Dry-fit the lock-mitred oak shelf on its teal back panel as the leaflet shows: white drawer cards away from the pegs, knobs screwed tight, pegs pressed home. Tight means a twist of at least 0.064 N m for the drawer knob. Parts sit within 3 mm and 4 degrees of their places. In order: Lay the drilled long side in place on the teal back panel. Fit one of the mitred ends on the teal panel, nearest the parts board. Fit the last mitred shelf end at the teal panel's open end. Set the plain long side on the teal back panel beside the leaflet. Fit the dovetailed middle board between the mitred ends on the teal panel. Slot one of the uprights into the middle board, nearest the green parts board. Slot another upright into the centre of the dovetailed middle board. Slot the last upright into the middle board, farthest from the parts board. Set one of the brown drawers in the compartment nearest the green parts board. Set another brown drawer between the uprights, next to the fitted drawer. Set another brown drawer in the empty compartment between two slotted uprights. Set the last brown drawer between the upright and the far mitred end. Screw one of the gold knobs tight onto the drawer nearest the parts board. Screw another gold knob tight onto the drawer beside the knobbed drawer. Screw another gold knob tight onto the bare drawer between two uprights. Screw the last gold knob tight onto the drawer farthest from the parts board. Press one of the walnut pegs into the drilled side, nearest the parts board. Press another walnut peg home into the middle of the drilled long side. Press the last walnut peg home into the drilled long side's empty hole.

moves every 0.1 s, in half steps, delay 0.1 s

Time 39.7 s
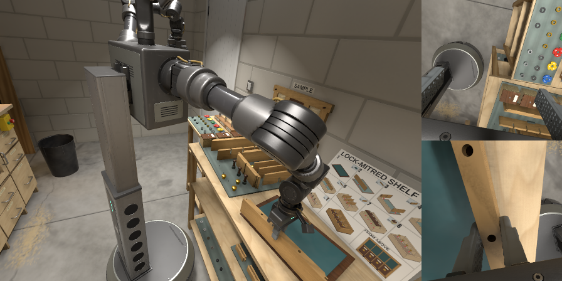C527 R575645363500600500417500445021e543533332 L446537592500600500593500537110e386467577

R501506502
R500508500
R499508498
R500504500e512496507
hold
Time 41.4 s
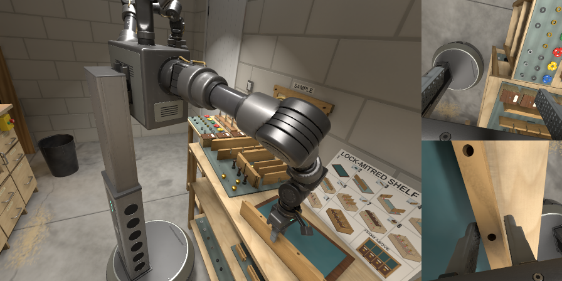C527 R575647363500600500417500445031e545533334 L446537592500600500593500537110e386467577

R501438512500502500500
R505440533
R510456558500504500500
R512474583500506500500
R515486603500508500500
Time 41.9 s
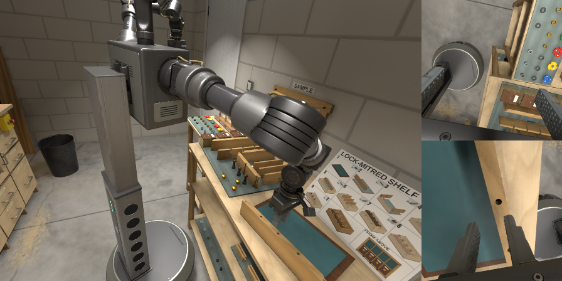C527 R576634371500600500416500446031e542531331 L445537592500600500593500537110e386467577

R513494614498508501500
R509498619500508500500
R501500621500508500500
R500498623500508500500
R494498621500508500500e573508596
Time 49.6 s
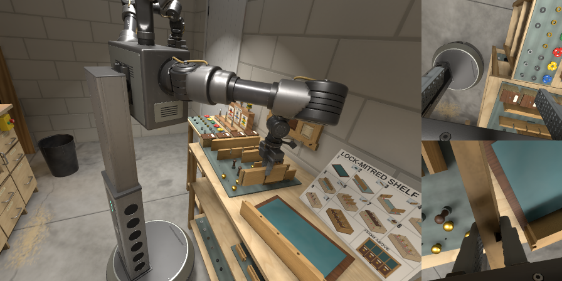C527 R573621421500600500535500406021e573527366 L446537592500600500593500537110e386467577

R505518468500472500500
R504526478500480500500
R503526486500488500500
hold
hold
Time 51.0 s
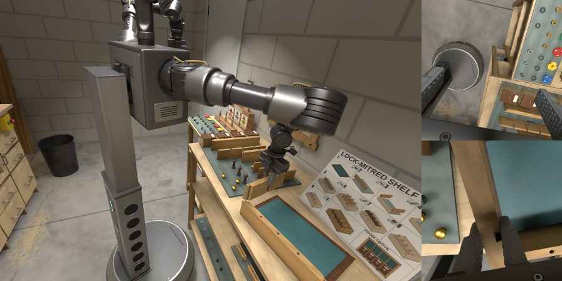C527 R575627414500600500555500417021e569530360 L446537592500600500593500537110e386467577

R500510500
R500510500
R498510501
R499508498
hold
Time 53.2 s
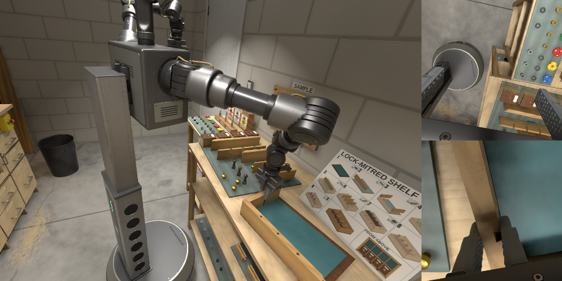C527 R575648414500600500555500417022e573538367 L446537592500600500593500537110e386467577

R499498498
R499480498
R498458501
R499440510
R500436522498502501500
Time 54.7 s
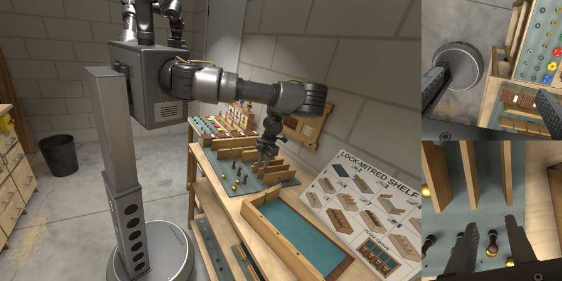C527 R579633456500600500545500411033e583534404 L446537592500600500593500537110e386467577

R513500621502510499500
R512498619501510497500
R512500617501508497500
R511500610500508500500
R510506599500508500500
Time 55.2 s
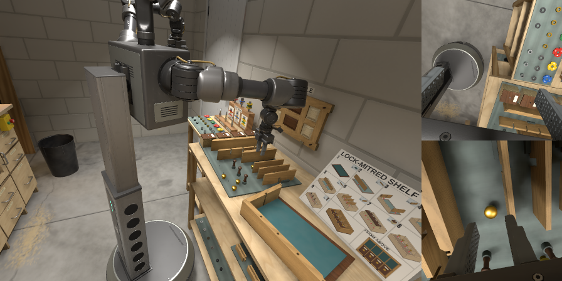C527 R582633486500600500539500408033e580537432 L446537592500600500593500537110e386467577

R509512585502506499500
R506522560502504499500
R504526538
R502520518
hold
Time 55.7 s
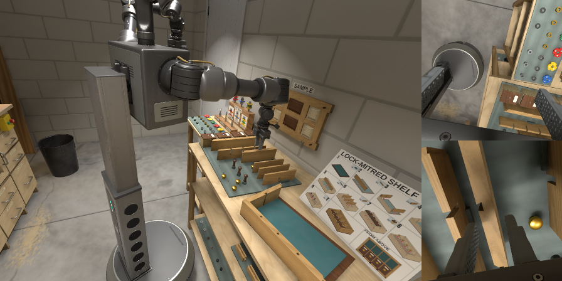C527 R584637505500600500534500406033e572541451 L446537592500600500593500537110e386467577

hold
hold
hold
R501510502
R503524501
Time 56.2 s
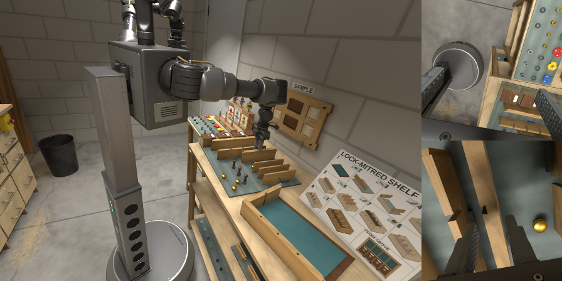C527 R584638505500600500534500406033e572542452 L446537592500600500593500537110e386467577

R502534499
R500536500
R499534498
R499528498
R502518499
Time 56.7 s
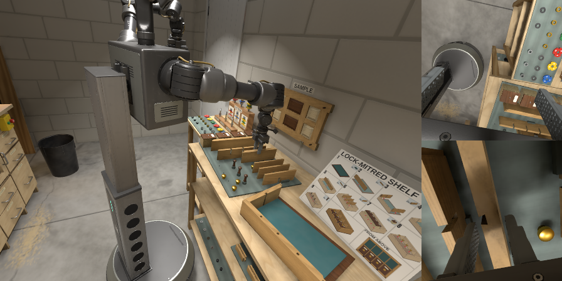C527 R584645505500600500534500406033e570546454 L446537592500600500593500537110e386467577

hold
R500500500
hold
hold
R500500500500502500467
hold
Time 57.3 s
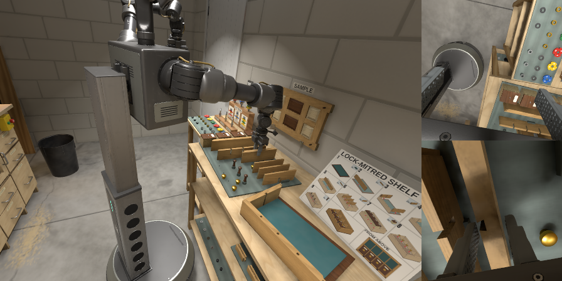C527 R584647505500600500534500406033e570548454 L446537592500600500593500537110e386467577

hold
hold
hold
hold
R500488500e503484501
R500468500500498500500
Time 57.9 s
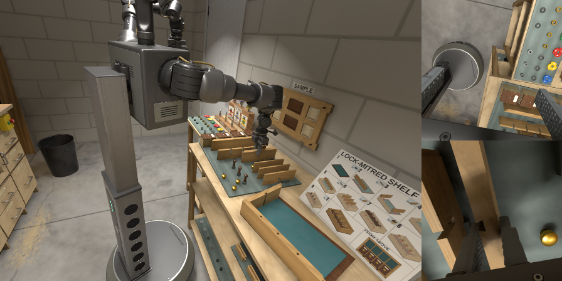C527 R584647505500600500533500406021e570548454 L446537592500600500593500537110e386467577

R498438494
R498412479
R498404453500498500500
R498412425
R499434397500496500500
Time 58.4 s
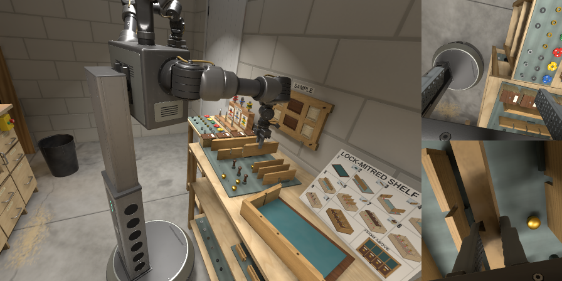C527 R584632502500600500535500406021e575537447 L446537592500600500593500537110e386467577

R502452384500496500500
R503468378498494501500
R504478375
R505484374498496501500e510482378
R505492374500496500500e502488376
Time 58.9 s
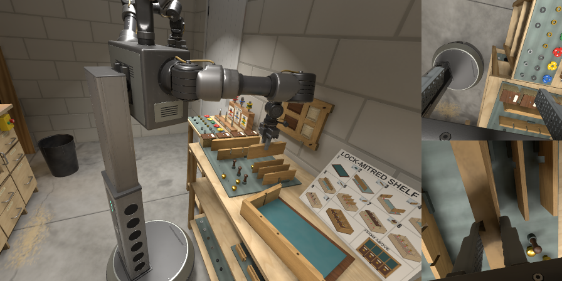C527 R585621475500600500538500408021e582529419 L446537592500600500593500537110e386467577

R508496375500494500500e494490379
R511500372500494500500
R515500375
R516500376500496500500
R518500378500494500500
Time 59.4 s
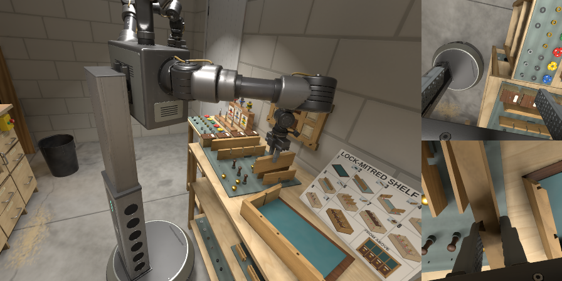C527 R587621444500600500542500409021e581527389 L446537592500600500593500537110e386467577

R520500379
R522500377497496499500
R525500378497496499500
R526500380500494500500
R529500377500496500500
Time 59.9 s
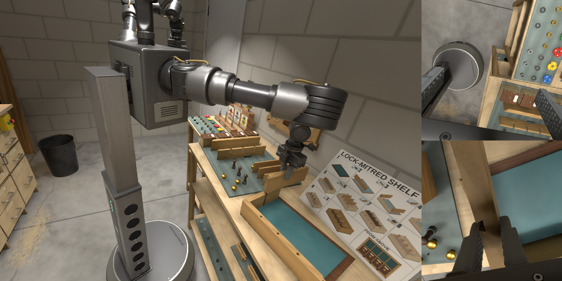C527 R593621414500600500546500411021e571529363 L446537592500600500593500537110e386467577

R530500379500496500500
R533500380499496498500
R534500381499496498500
R537500382499494498500
R538500384
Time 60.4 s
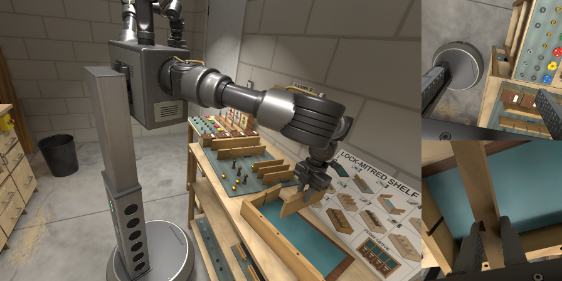C527 R600622385500600500549500413021e559531346 L446537592500600500593500537110e386467577

R541500381500496500500
R543500388499496498500
R544500392499494498500
R540504401
R537508415499496498500
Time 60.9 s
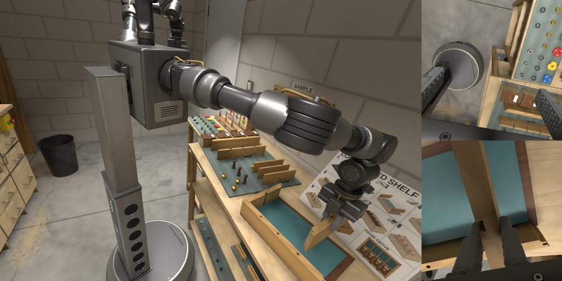C527 R610622359500600500552500415021e556532343 L446537592500600500593500537110e386467577

R531516431
R523524451
R513522472500498500500
R505512489
hold
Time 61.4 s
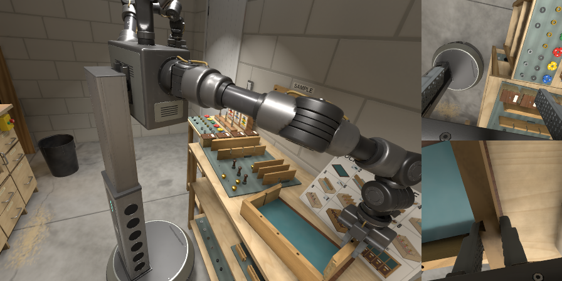C527 R617627341500600500555500416021e561534348 L446537592500600500593500537110e386467577

hold
hold
hold
hold
R500502500
R500504500
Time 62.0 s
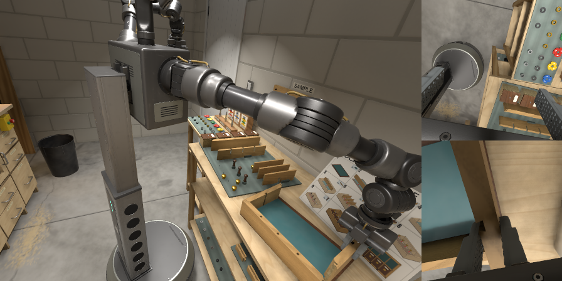C527 R618627340500600500555500416021e561534349 L446537592500600500593500537110e386467577

R500506500
R498506501
R498508501
R498508501
R500508500
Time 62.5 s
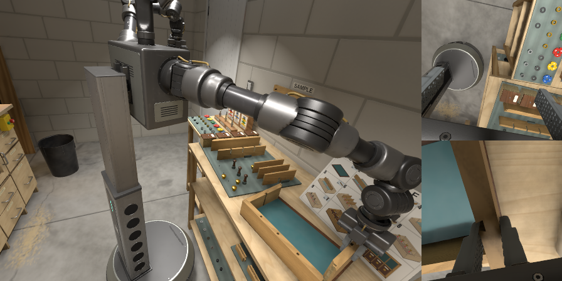C527 R618629341500600500555500416021e562534349 L446537592500600500593500537110e386467577

R500506500
hold
R500500500
hold
hold
hold
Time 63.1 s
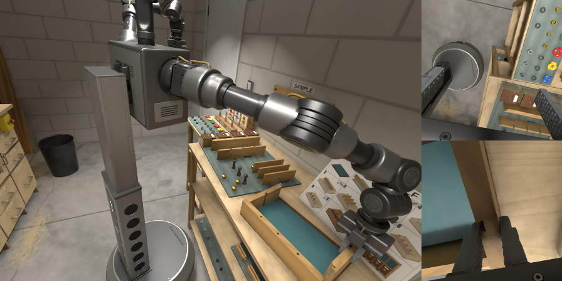C527 R618631340500600500555500416021e562535350 L446537592500600500593500537110e386467577

R498516501
R500534500
R501550502
R504554502
R503552501
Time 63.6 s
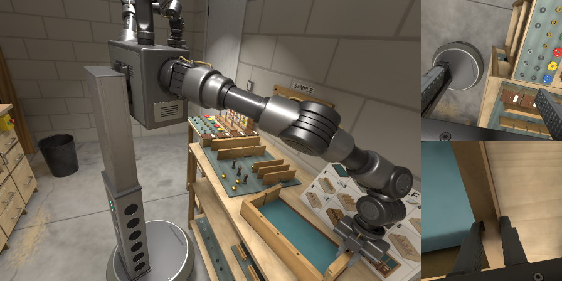C527 R618638341500600500555500416021e564538352 L446537592500600500593500537110e386467577

R501546502
R500534500499500498500
R500524500
R500512500
R498504501
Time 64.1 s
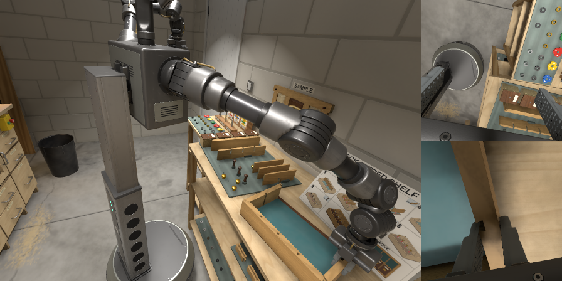C527 R618648341500600500555500416021e566544357 L446537592500600500593500537110e386467577

hold
hold
R500498500
R501498502
R502498503
R503500505
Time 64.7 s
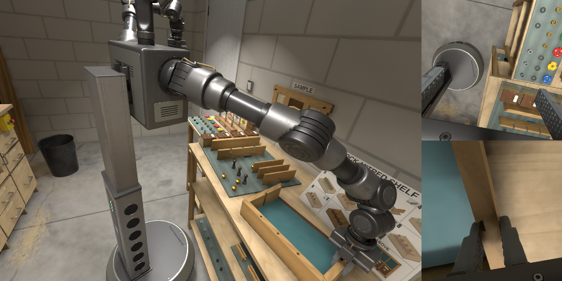C527 R618648341500600500555500416021e566544357 L446537592500600500593500537110e386467577

hold
hold
hold
R500500500498500501512
hold
hold
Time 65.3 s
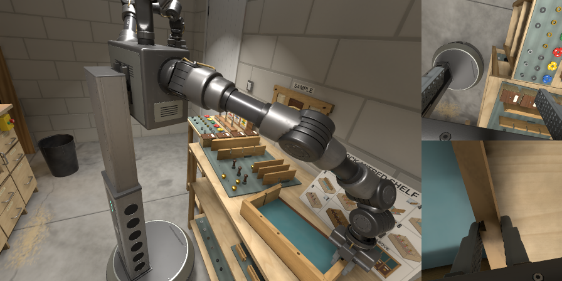C527 R619648341500600500555499417030e566544357 L446537592500600500593500537110e386467577

R500500500
R500488500
R497468499
R497448502
R496432508501500502500
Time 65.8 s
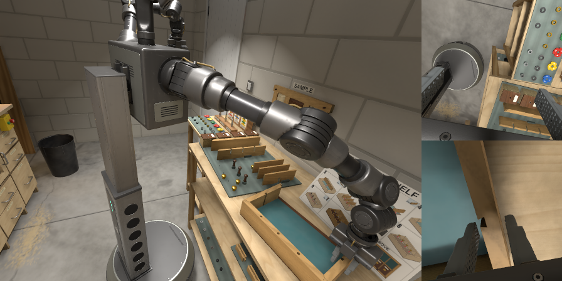C527 R619644341500600499555499416033e566543357 L446537592500600500593500537110e386467577

R492436524
R484450549501502502500
R476470576500502500500
R470482596500504500500
R466492609500504500500
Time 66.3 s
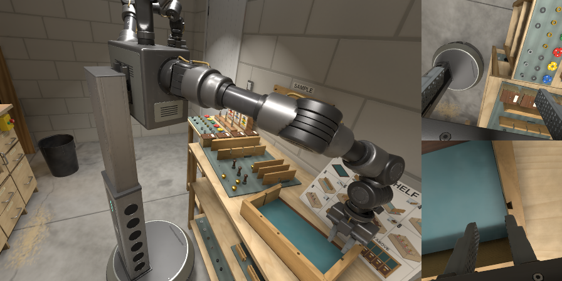C527 R615632352500600499554499416033e561535349 L446537592500600500593500537110e386467577

R464498613501504502500
R465500617501504502500
R465500617501504502500
R462500616500504500500
R462502616500504500500e528498534
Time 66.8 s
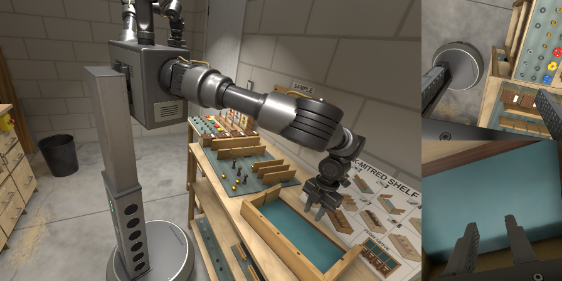C527 R607632380500600499551500414033e562534349 L446537592500600500593500537110e386467577

R464502615500504500500
R465500617503504501500
R463500618501504502500
R464500615501504502500
R466500616500504500500
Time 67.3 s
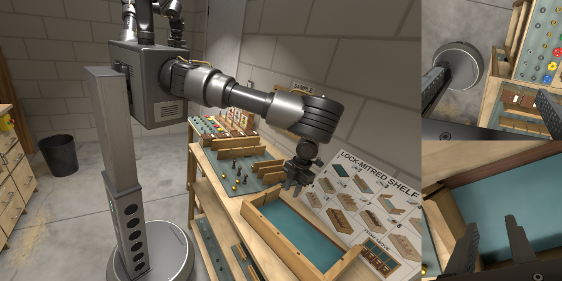C527 R597632408500600499548500412033e569535360 L446537592500600500593500537110e386467577

R464500615500504500500e538502578
R462500616500504500500
R464500615
R465500617501504502500
R464500615501504502500
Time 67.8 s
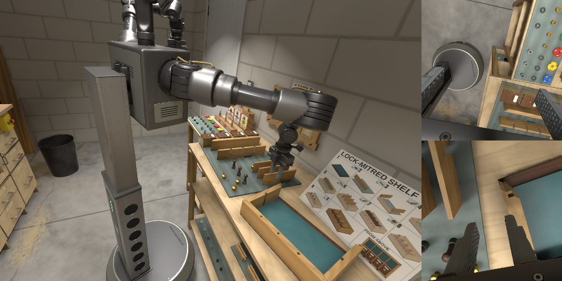C527 R588632436500600499545499411033e578536381 L446537592500600500593500537110e386467577

R465500617500504500500
R464500615500504500500
R465500617500504500500
R464500615500504500500e500504613
R464500615500504500500e494492621
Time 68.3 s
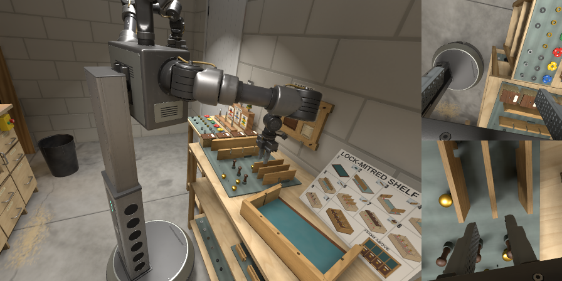C527 R580632465500600499542500409033e582540407 L446537592500600500593500537110e386467577

R464500615e487484619
R464500615502504499500e481492616
R464500615e473502611
R464498615502504499500e466506611
R464500615500504500500
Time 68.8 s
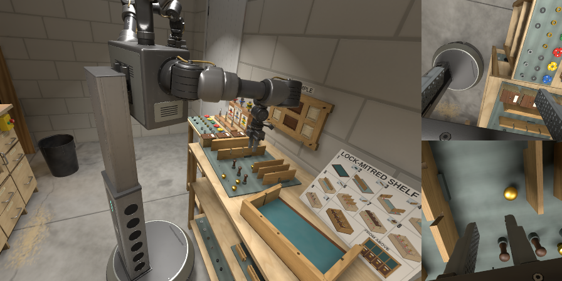C527 R571632493500600500539500408033e579538436 L446537592500600500593500537110e386467577

R464500615500504500500
R464500615500504500500e439490615
R464500613e432488607
R466500609502504499500e426496606
R467506599
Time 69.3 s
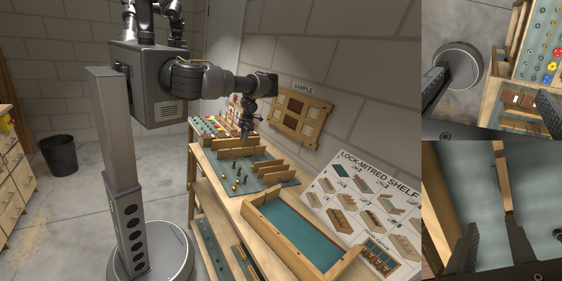C527 R562633521499600499536499407033e565538464 L446537592500600500593500537110e386467577

R473510585502504499500
R480518568
R487524549
R492524527
R496514512
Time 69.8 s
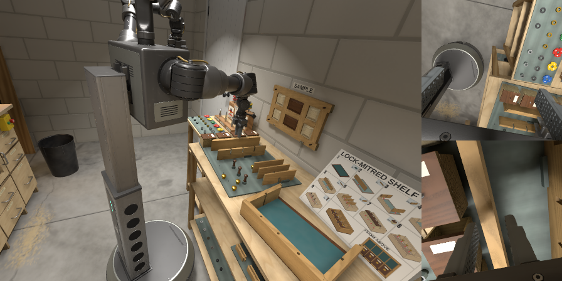C527 R556637539500600500534500406033e547542483 L446537592500600500593500537110e386467577

hold
hold
hold
hold
hold
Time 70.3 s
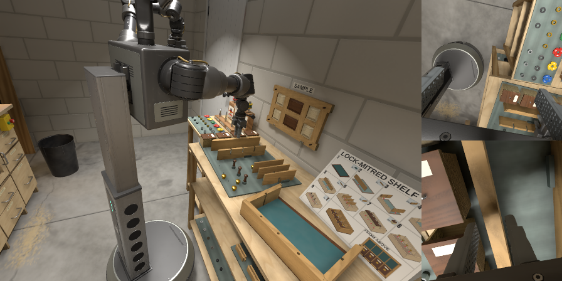C527 R556638539500600500534500406033e544544484 L446537592500600500593500537110e386467577

hold
R502500499
hold
hold
hold
hold
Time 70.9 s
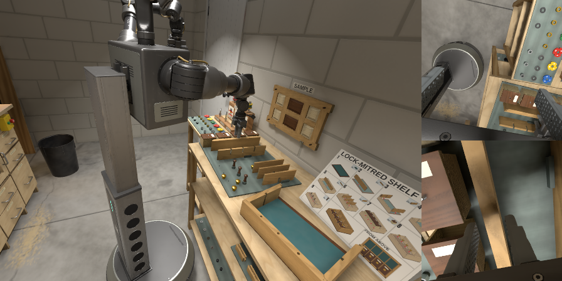C527 R556638539500600500534500406033e544544484 L446537592500600500593500537110e386467577

R500514500
R499526498
R499536498
R500536500
R500534500
R500528500
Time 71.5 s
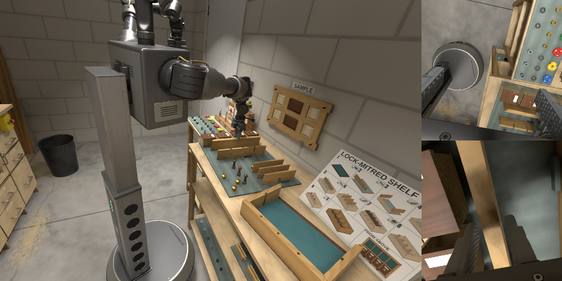C527 R556644539500600500534500406033e541549485 L446537592500600500593500537110e386467577

R500518500
hold
hold
hold
R500498500500500500467
hold
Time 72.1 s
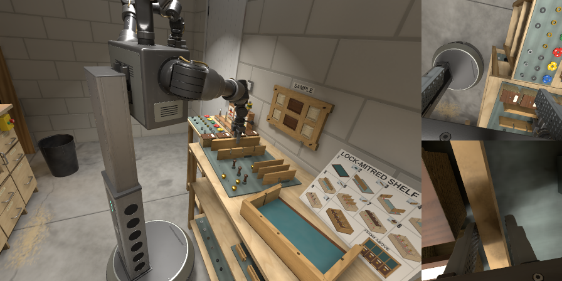C527 R556648539500600500534500406033e539552486 L446537592500600500593500537110e386467577

hold
hold
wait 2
R500490500
R502472499
R503444498
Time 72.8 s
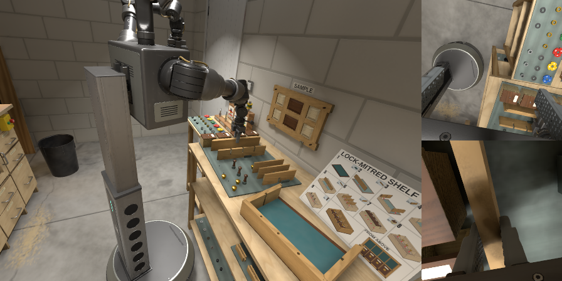C527 R556647539500600500534500406021e539552486 L446537592500600500593500537110e386467577

R506420494500498500500
R511404476500492500500
R521400452500484500500
R531414427498476501500
R540434409499468503500e586428412
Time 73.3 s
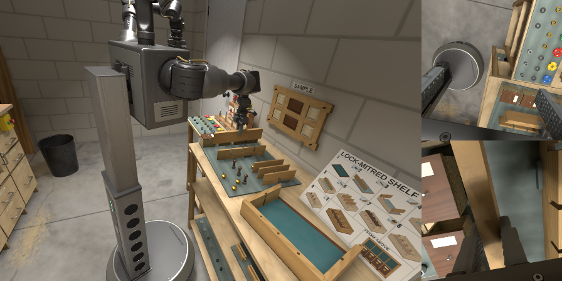C527 R557632537501600500537500407021e552538479 L446537592500600500593500537110e386467577

R546454395499464503500e578434405 Le500500500
R549466389500462500500e571446398
R547478387498462501500e563460396
R547488387498462501500
R547492387498462501500
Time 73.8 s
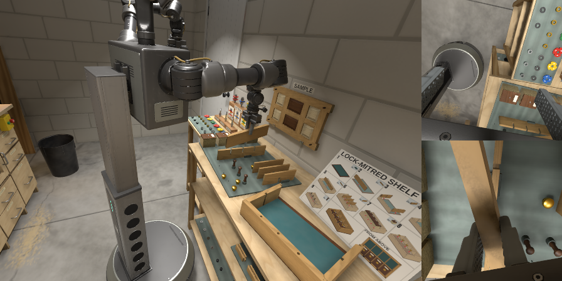C527 R568619514500600500562500421021e570524456 L446537592500600500593500537110e386467577

R547496387500460500500
R549500389500462500500
R547502387500462500500
R549502389500462500500
R549504389498462501500
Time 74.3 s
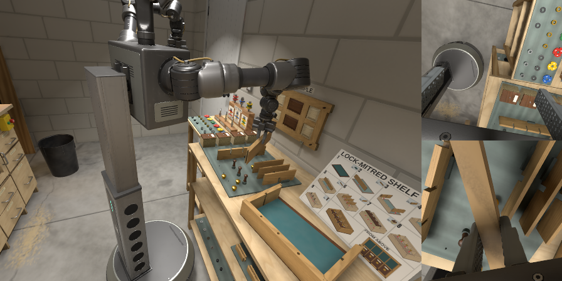C527 R581618484500600500586500449021e580520430 L446537592500600500593500537110e386467577

R547504390498462501500
R549502389500462500500
R547502387500462500500
R547502390500462500500e495510405
R547502390500462500500e491522403
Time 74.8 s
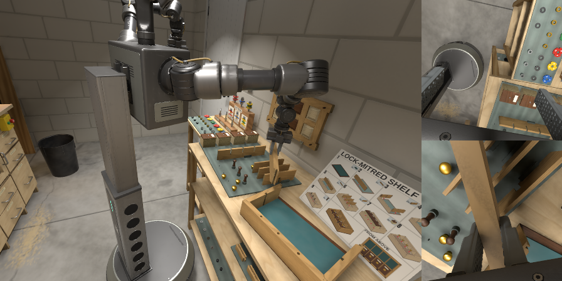C527 R593620457500600500598500480021e582519405 L446537592500600500593500537110e386467577

R549504389500462500500
R549504389499462498500
R549504389499460498500e480516420
R547502390499460498500
R547502390500462500500
